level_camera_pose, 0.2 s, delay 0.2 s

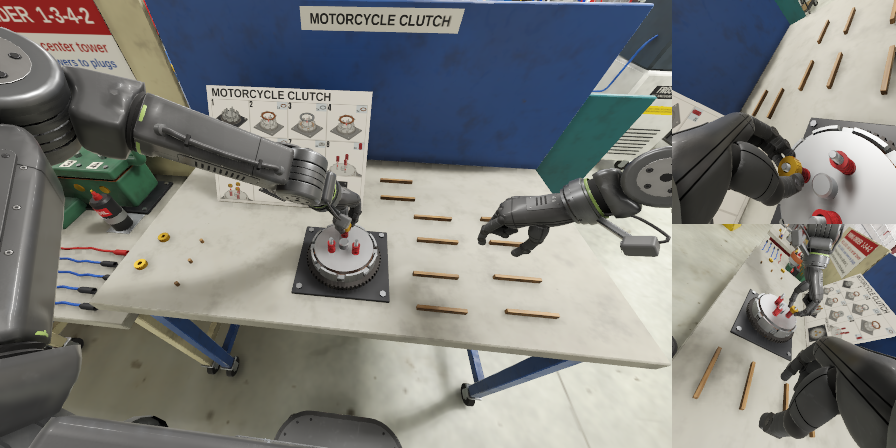R 287 356 265, 0 100 0, -90 0 44, 27, tips 13 12 105, 12 66 105, 5 37 62, -8 34 55, -18 33 50. L 19 411 362, -2 100 -1, -65 -2 -76, 15, tips 16 -26 103, 20 -54 105, 5 -54 104, -8 -34 54, -18 -33 48. Base. Camera 508, 0 75 66, 100 0 0
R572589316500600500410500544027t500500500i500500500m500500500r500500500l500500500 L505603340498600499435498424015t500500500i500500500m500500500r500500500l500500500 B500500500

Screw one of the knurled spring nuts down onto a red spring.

R572589316500600500410499544027m499500500r501500500l500499500 L505603341500600500407500464000t498477490i498516495m499513495r500500497l501500498
